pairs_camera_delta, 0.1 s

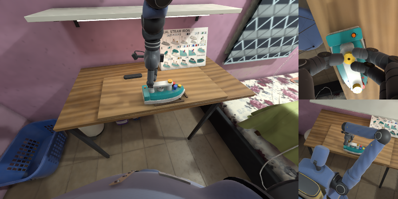R 12 -92 530, 0 63 77, 11 -77 63, 13, tips 0 -20 159, 15 16 161, -15 16 160. Base. Head 3 48. Camera 479, 0 -67 -74

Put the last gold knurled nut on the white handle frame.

position x=+1 y=+1 z=+1 rotation rx=-0.6 ry=+0.3 rz=-0.3 grip=-13 thumb thumb_x=+0 thumb_y=+4 thumb_z=-1 index index_x=+0 index_y=-5 index_z=-2 middle middle_x=+0 middle_y=-4 middle_z=-2 | base forward=+0 left=+0 turn_left=+0.0 | head pan=+0.0 tilt=-0.1
